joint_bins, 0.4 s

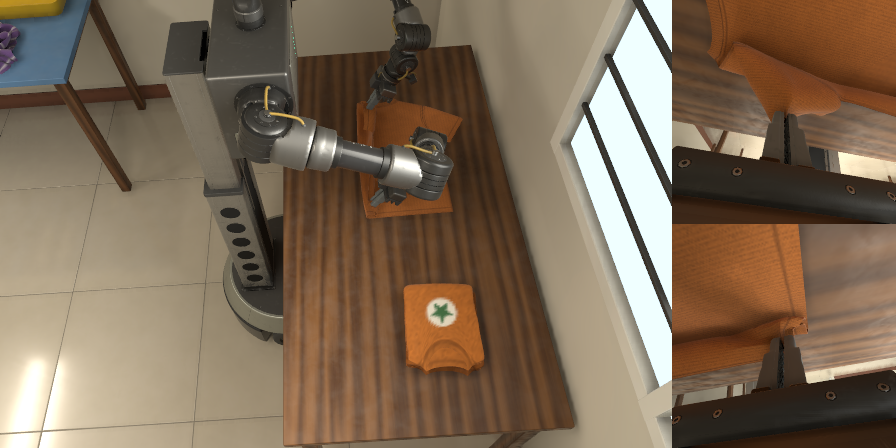R joints 73 11 -118 88 -66 17 -14, 332 -117 45, -55 0 -83, 1 -100 -1, 3. L joints 82 28 -114 107 -71 12 -13, 346 213 120, -47 0 -89, 0 -100 0, 3. Torso joints 838. Base. Camera 224 -1057 1427, -1 53 -85, 100 -5 -4

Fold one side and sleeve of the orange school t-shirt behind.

128 128 129 130 126 130 129 8 139 133 122 160 136 126 153 8 129 128 128 128
